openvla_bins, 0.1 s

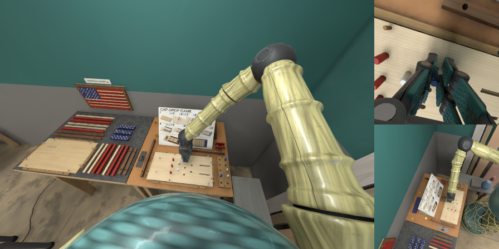R -9 230 858, 0 70 72, 99 8 -7, 11. Base. Camera 1683, 0 -69 -72

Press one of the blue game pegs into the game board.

128 130 130 128 128 128 0 128 128 128
